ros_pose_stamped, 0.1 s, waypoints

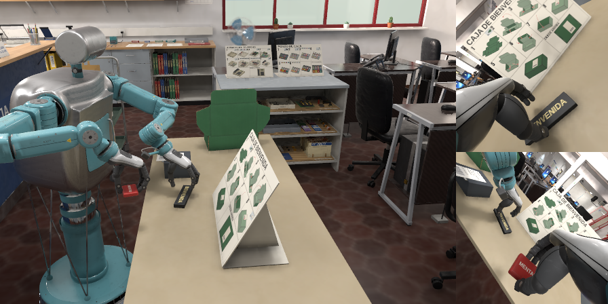R 432 -338 163, 0 0 -100, 87 50 0, 40, tips 15 8 124, 21 62 125, 4 63 125. L 519 -103 60, 2 0 -100, -100 -4 -2, 60, tips 15 -10 125, 21 -85 126, 4 -85 125. Base. Camera 892 -1307 715, -15 91 -39, 99 16 0
right_pose: {position: {x: 0.4323, y: -0.3383, z: 0.1626}, orientation: {x: 0.500, y: 0.866, z: -0.001, w: 0.001}}
right_gripper: {position: 0.0401}
right_thumb: {thumb_x: 0.0150, thumb_y: 0.0075, thumb_z: 0.1242}
right_index: {index_x: 0.0212, index_y: 0.0625, index_z: 0.1253}
right_middle: {middle_x: 0.0039, middle_y: 0.0628, middle_z: 0.1251}
left_pose: {position: {x: 0.5186, y: -0.1030, z: 0.0597}, orientation: {x: -0.721, y: 0.693, z: -0.006, w: 0.010}}
left_gripper: {position: 0.0596}
left_thumb: {thumb_x: 0.0152, thumb_y: -0.0102, thumb_z: 0.1247}
left_index: {index_x: 0.0211, index_y: -0.0850, index_z: 0.1258}
left_middle: {middle_x: 0.0041, middle_y: -0.0846, middle_z: 0.1254}
base: {forward: 0.0000, left: 0.0000, turn_left: 0.000}

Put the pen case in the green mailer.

right_pose: {position: {x: 0.4322, y: -0.3381, z: 0.1627}, orientation: {x: 0.502, y: 0.865, z: -0.001, w: 0.002}}
right_gripper: {position: 0.0263}
right_thumb: {thumb_x: 0.0156, thumb_y: 0.0224, thumb_z: 0.1232}
right_index: {index_x: 0.0212, index_y: 0.0557, index_z: 0.1230}
right_middle: {middle_x: 0.0041, middle_y: 0.0579, middle_z: 0.1231}
left_pose: {position: {x: 0.5183, y: -0.1032, z: 0.0196}, orientation: {x: -0.718, y: 0.696, z: -0.008, w: 0.007}}
left_gripper: {position: 0.0600}
left_thumb: {thumb_x: 0.0153, thumb_y: -0.0092, thumb_z: 0.1247}
left_index: {index_x: 0.0211, index_y: -0.0847, index_z: 0.1258}
left_middle: {middle_x: 0.0041, middle_y: -0.0844, middle_z: 0.1253}
base: {forward: 0.0003, left: -0.0002, turn_left: 0.000}
